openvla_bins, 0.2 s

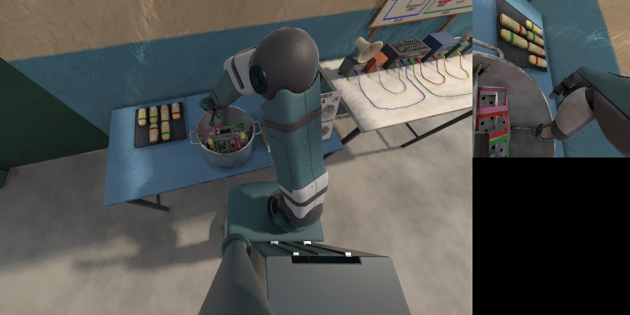R -120 -224 793, 18 16 97, -82 -52 24, 36, tips 15 11 124, 15 82 125, 6 44 74. Base. Head 0 66. Camera 890, 0 -41 -91

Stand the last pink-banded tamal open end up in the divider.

102 116 133 142 126 103 97 128 128 128 128 128 128 128 128 128 128 128 128 128 128
